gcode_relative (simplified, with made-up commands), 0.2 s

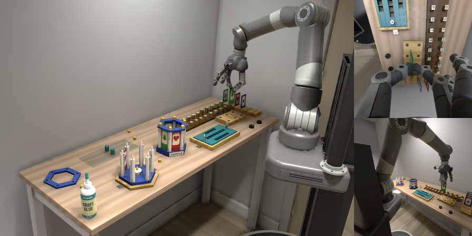R 382 -421 196, 7 -5 -100, 86 -50 8, 0, tips 0 -12 176, 30 95 176, 0 8 178, -30 95 176. Base. Camera 173 1352 788, 25 -88 -40, -96 -29 4

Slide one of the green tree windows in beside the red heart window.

G91 G1 X21.7 Y41.8 Z8.7 A-0.5 B0.0 C-1.4 S0.0
